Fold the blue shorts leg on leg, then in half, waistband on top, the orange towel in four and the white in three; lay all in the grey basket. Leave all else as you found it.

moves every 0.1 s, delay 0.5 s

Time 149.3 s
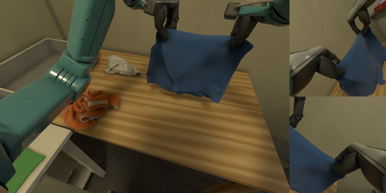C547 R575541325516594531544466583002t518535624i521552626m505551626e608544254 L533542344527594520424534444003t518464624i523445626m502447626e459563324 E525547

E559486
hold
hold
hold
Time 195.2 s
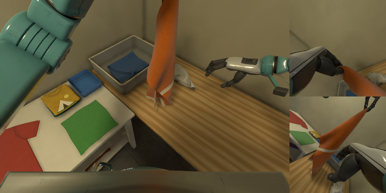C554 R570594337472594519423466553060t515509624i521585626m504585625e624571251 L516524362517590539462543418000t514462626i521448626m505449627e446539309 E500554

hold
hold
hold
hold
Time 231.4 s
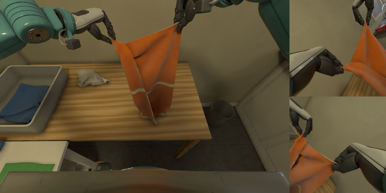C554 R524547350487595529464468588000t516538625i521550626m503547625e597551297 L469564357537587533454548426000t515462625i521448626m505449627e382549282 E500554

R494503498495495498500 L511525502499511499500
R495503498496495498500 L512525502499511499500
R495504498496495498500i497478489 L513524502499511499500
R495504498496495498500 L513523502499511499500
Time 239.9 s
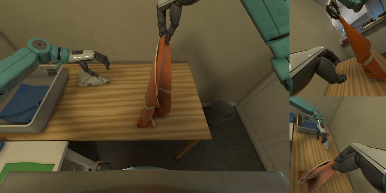C554 R515554346496600492433503574000t516538625i522551626m503546625e585547303 L450602359545589502418543461046t515484624i521423625m504423625e389566283 E500554

R506496504502515500500 L508500495494487495500t500500501i500500501m500501500
R506497504501515500500 L509500494495487495500t500491498i500506499m500504499
R506497504501514500500 L509501493495487495500t499506501i500497501m500499501
R507497505501514500500 L510501493495487496500e490486494
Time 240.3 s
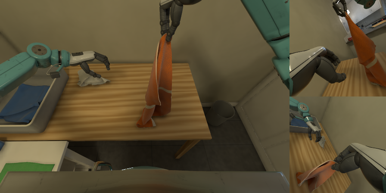C554 R516554347494600494448502585000t516538625i522551626m503546625e586546303 L452602357550587504428544445038t515479624i521427625m504425625e384566278 E500554

R507497505501514500500 L510500493495486496500
R507497505502514500500 L510500493495487495500
R506497504502512500500e502491500 L509500493495489495500
R505497503501510499500e502489500 L509499493495492496500t500501500
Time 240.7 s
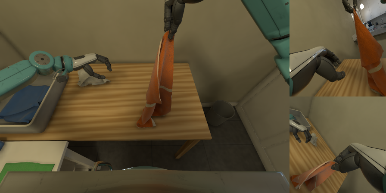C554 R519553349493600497467500594000t517538625i522551626m503546625e586545303 L455602355555583507444543429030t516474624i521429625m504428625e381565274 E500554

R505497503500509500500e502488500 L509499494496492496500
R506497504501510500500e504486499 L509501494496490496500
R508497505501512500500e503485499 L509501494495488496500
R508496505501514500500e502484499 L509500493495487496500
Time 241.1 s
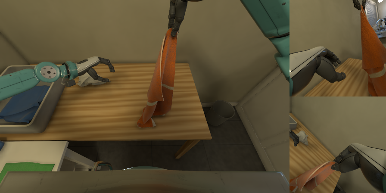C554 R522551351493600501487498599000t517538625i522551626m503546625e586544304 L459602352558581512461540417035t515478624i521428626m504428625e377559273 E500554

R507497505501515500500e501483499 L510500493495486495500
R507497505502514500500e500482499 L510500493495486495500
R507496505502514500500e499482499 L510500494495486495500e508515496
R507496504501514500500e497482499 L509500494494487496500e513521495
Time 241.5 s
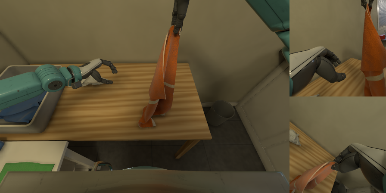C554 R524550353494600503502497600000t517538625i522551626m503546625e587538303 L463602349561578514474536410036t515478624i521428626m504428625e377563270 E500554

R506497504501514500500e496482499 L509500494494487496500e517526494
R505498504501514500500e495483499 L509502493494487495500e517524494
R505497503501514500500e494483499 L508500494495487495500
R505497503502514500500e493483499 L507500495495487495500
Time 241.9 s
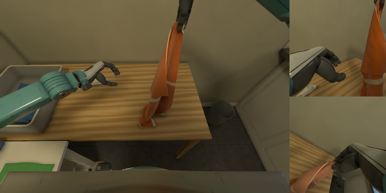C554 R527549355494600506522495597000t517538625i522551626m503546625e587531303 L467602347563575520495530405036t515478624i521428626m504428625e381576265 E500554

R504498503502514500500e492484499 L506500496495487496500
R503498502501514500500e489485500 L506500496495487496500
R502498502501514500500e490485499 L505500496495487496500
R502499501501510500500 L503500498496491497500
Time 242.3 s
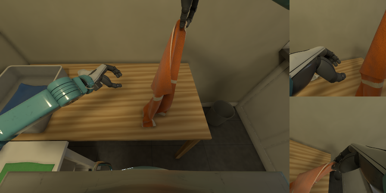C554 R530548357496600509542494591000t516538625i522551626m503546625e586524302 L471602344563573526515522404036t515478624i521428626m504428625e387585263 E500554

hold
R500500500
hold
hold
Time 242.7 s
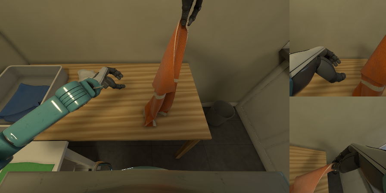C554 R532547358498599511559492580000t516538625i522551626m503546625e583517302 L474602343562571533535513407036t515478624i521428626m504428625e395592263 E500554

hold
hold
hold
hold
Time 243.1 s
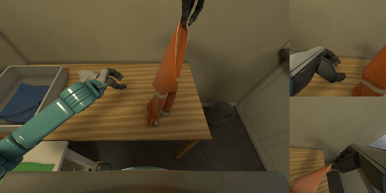C554 R532547358499599512566491574000t516538625i522551626m503546625e581515302 L474602342561571536543508410036t515478624i521428626m504428625e398594263 E500554

hold
hold
R500497500501500499500e499493498
R500494500502500498500e498490497
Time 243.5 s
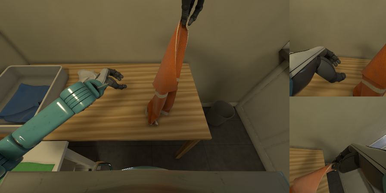C554 R532547358499599512566491574000t516538625i522551626m503546625e581515302 L474602342561571535542509410036t515478624i521428626m504428625e398594263 E500554

R499491499e498490497
R499490499502500499500e498488496
R500488500502500498500e497487496
R500486500502500498500e496487496
R499486499502500498500e496486495
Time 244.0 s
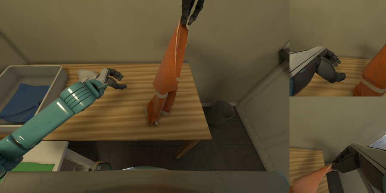C554 R532546359500599513566490574000t516538625i522551626m503546625e581514302 L474602342561571535542509410036t515478624i521428626m504428625e398594263 E500554

R499485499502500498500e496486495
R500485500502500498500e496487495
R500485500502500499500e497487494
R500487499502500499500e497487494
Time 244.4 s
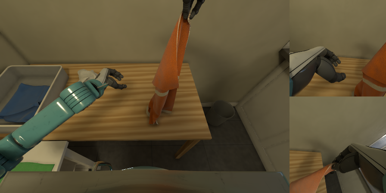C554 R532542359503599516566486574000t516538625i522550626m503546625e580509300 L474602342561571535542509410036t515478624i521428626m504428625e398594263 E500554

R500487499502500498500e496488494
R500488500502500498500e496488494
R500489500502500498500e496489495
R500491500502500498500e496490495
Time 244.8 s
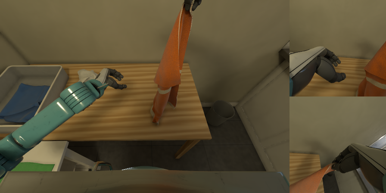C554 R532536359505598519565482574000t516538625i522550626m503546625e578504298 L474602342561571535542509410036t515478624i521428626m504428625e398594263 E500554

R500494499502500498500e497492495
Re498495497
R499498500
hold
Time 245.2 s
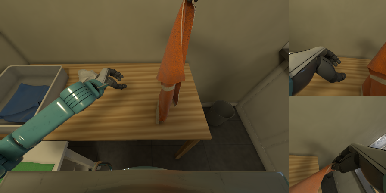C554 R532530358508597522565479573000t516538625i522550626m503546625e577499296 L474602342561571535542509410036t515478624i521428626m504428625e398594263 E500554

hold
hold
hold
hold
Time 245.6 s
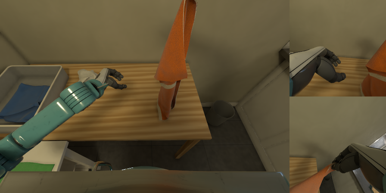C554 R532528358510597524564476573000t516538625i522550626m503546625e576495294 L474602342561571535542509410036t515478624i521428626m504428625e398594263 E500554

hold
hold
hold
hold
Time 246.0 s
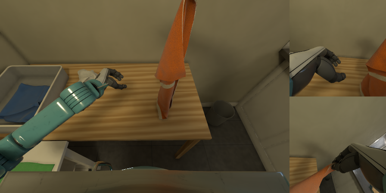C554 R532528358510597524564476573000t516538625i522550626m503546625e575495294 L474602342561571535542509410036t515478624i521428626m504428625e398594263 E500554

hold
hold
hold
hold
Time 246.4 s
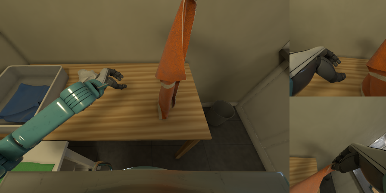C554 R532528358510597524564476573000t516538625i522550626m503546625e575495294 L474602342561571535542509410036t515478624i521428626m504428625e398594263 E500554

hold
hold
hold
hold
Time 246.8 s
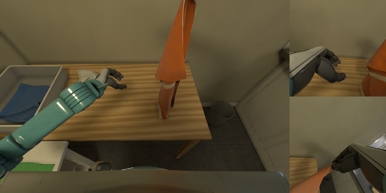C554 R532528358510597524564476573000t516538625i522550626m503546625e575495294 L474602342561571535542509410036t515478624i521428626m504428625e398594263 E500554

hold
hold
hold
hold
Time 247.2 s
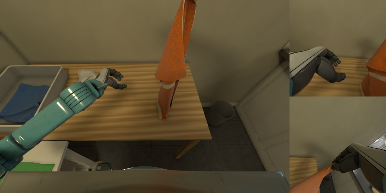C554 R532528358510597524564476573000t516538625i522550626m503546625e575495294 L474602342561571535542509410036t515478624i521428626m504428625e398594263 E500554

hold
hold
hold
hold
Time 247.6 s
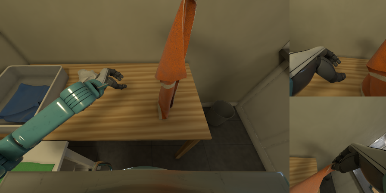C554 R532528358510597524564476573000t516538625i522550626m503546625e575495294 L474602342561571535542509410036t515478624i521428626m504428625e398594263 E500554

hold
hold
hold
hold
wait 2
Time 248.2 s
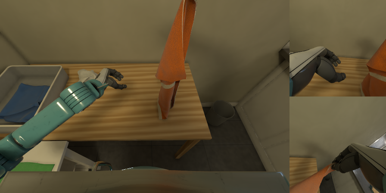C554 R532528358510597524564476573000t516538625i522550626m503546625e575495294 L474602342561571535542509410036t515478624i521428626m504428625e398594263 E500554

hold
hold
hold
hold
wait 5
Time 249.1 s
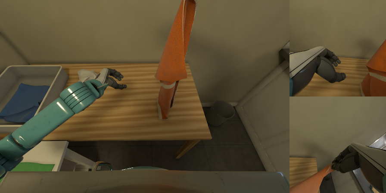C554 R532528358510597524564476573000t516538625i522550626m503546625e575495294 L474602342561571535542509410036t515478624i521428626m504428625e398594263 E500554

hold
hold
hold
hold
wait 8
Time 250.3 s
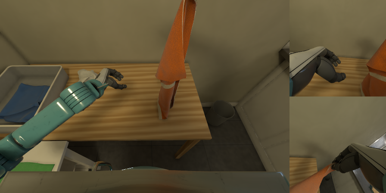C554 R532528358510597524564476573000t516538625i522550626m503546625e575495294 L474602342561571535542509410036t515478624i521428626m504428625e398594263 E500554

hold
hold
R500496500e502505505 L501496499e508505493
R500488499e502509511 L501488499e517506486
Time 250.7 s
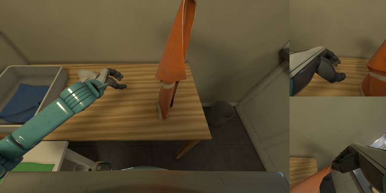C554 R532528358510597524564476573000t516538625i522550626m503546625e575495294 L474602342561571535542509410036t515478624i521428626m504428625e398594263 E500554

R501480499e501507513 L500480500e522501484
R501475500e499503512 L500475500e524496485
R500473500e497498509 L500473500e523493488
R500475500e497492506 L500475500e520490490
R500478500e498486502 L500479500e517488490
R500480500e499482500 L500480500e517487490
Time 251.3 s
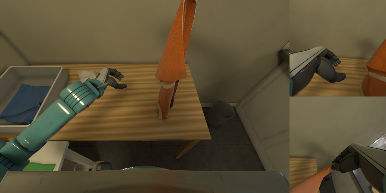C554 R532527359510597524564476573000t516538625i522550626m503546625e576500296 L475601342561571535542509410036t515478624i521428626m504428625e402599261 E500554

R500480500e499480500 L500479500e519488490
R499482500e500481500 L500483500e521488488
R499489500e500486500 L500490500e521492487
Le516498490
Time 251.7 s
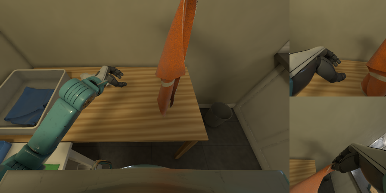C554 R532526360510597524564476573000t516538625i522550626m503546625e575509301 L475600343561571535542509410036t515478624i521428626m504428625e411605257 E500554

hold
hold
hold
R500499500
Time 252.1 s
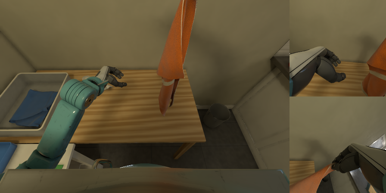C554 R532527360510597524564476573000t516538625i522550626m503546625e575510302 L474601344561571535542508410036t515478624i521428626m504428625e419609253 E500554

hold
hold
hold
hold
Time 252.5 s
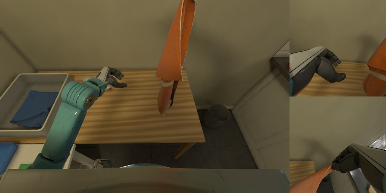C554 R532528360510597524564476573000t516538625i522550626m503546625e575509302 L474602344561571535542509410036t515478624i521428626m504428625e423609251 E500554

hold
hold
hold
hold
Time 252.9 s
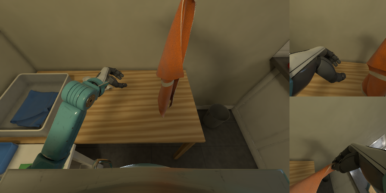C554 R532528361510597524564476573000t516538625i522550626m503546625e575509302 L474602344561571535542509410036t515478624i521428626m504428625e423609251 E500554

hold
hold
hold
hold
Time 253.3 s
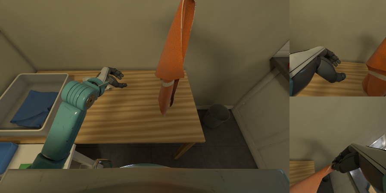C554 R532528361510597524564476573000t516538625i522550626m503546625e575509302 L474602344561571535542509410036t515478624i521428626m504428625e423609251 E500554

hold
hold
hold
hold
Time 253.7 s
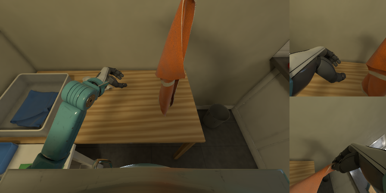C554 R532528361510597524564476573000t516538625i522550626m503546625e575509302 L474602344561571535542509410036t515478624i521428626m504428625e423609251 E500554

hold
hold
hold
hold
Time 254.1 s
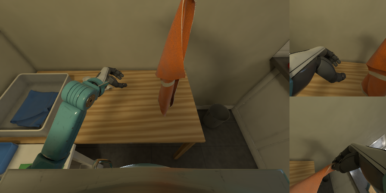C554 R532528361510597524564476573000t516538625i522550626m503546625e575509302 L474602344561571535542509410036t515478624i521428626m504428625e423609251 E500554

hold
hold
hold
hold
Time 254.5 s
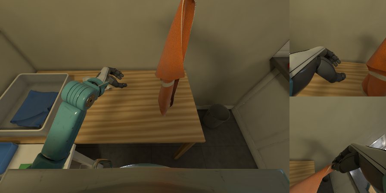C554 R532528361510597524564476573000t516538625i522550626m503546625e575509302 L474602344561571535542509410036t515478624i521428626m504428625e423609251 E500554

hold
hold
hold
hold
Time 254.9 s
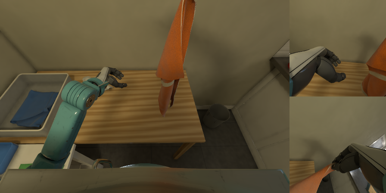C554 R532528361510597524564476573000t516538625i522550626m503546625e575509302 L474602344561571535542509410036t515478624i521428626m504428625e423609251 E500554

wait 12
Le486496506
Le468489513
Le460482518
Le460478520
Le463475520
Le467473520
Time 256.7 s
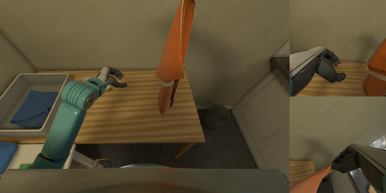C554 R532528361510597524564476573000t516538625i522550626m503546625e575509302 L475602344561571535542509410036t515478624i521428626m504428625e421609252 E500554

Le471472520
L500500500e474471521
Le477470520
Le481469520
